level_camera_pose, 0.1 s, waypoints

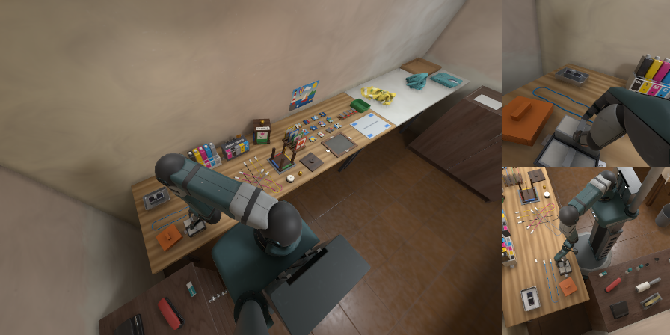R -334 941 280, -42 87 -26, -52 0 85, 12, tips 15 28 124, 15 64 125, 7 45 63. Base. Camera 1016, 0 83 55, 100 0 0
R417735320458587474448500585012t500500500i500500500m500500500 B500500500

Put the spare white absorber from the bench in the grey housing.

R417739320458587474448500585000t501511497i502489497 B501500499
